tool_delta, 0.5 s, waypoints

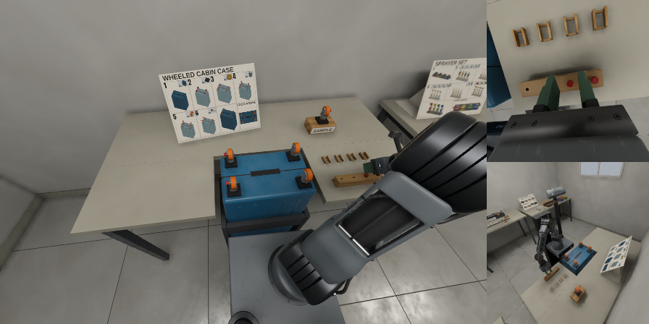R 485 523 382, -6 87 49, 99 0 12, 34. Base. Head -5 52. Camera 609, 0 79 62, 100 0 0

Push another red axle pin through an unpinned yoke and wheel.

R486500528500500500466 B500500500 E500500
